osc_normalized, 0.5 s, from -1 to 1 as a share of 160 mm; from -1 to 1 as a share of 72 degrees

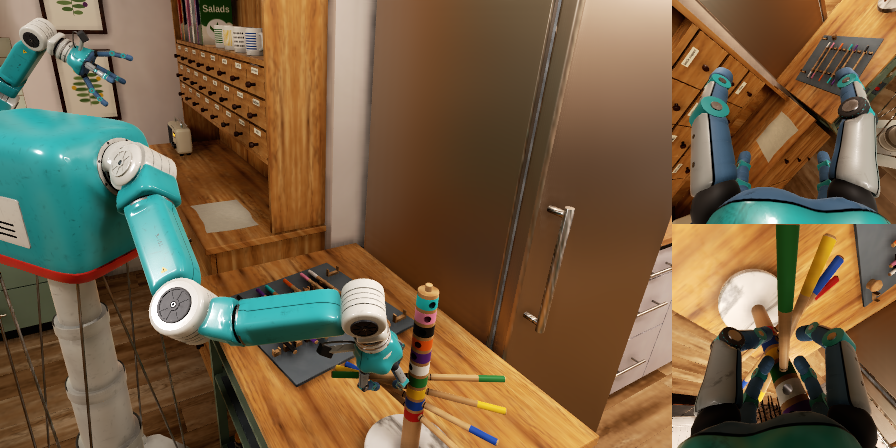R 13 -795 1036, 41 -9 -91, 83 -38 41, 38, tips 0 -26 123, 26 0 123, 0 25 123, -26 0 123. L 359 146 1455, 43 -72 -55, -80 -59 14, 126, tips 0 73 123, 73 0 123, 0 -73 123, -73 0 123. Base. Camera -629 -966 1628, 84 36 -41, 40 -91 2

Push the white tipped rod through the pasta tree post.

[0.031, 0.079, 0.113, -0.026, 0.035, 0.040, 0.54, 0.000, 0.033, -0.006, -0.032, 0.000, -0.001, 0.000, -0.031, 0.000, 0.037, 0.000, 0.000, 0.000, 0.000, 0.000, 0.000, 0.000, 0.000, -1.00, 0.000, 0.000, 0.000, 0.000, 0.000, 0.000, 0.000, 0.000, 0.000, 0.000, 0.000, 0.000, 0.000, 0.000, 0.000]
